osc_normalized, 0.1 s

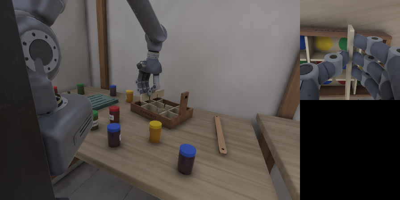R 525 -271 146, 3 9 -100, 71 70 8, 0, tips 0 -12 175, 30 11 178, 0 11 178, -30 11 178. Base. Camera -227 -222 364, 94 -8 -33, -7 -100 5

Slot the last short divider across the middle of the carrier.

[0.006, -0.100, -0.048, 0.005, 0.004, -0.010, 1.00, 0.000, 0.000, 0.000, 0.000, 0.000, 0.000, 0.000, 0.000, 0.000, 0.000, 0.000, 0.000, 0.000, 0.000, 0.000]
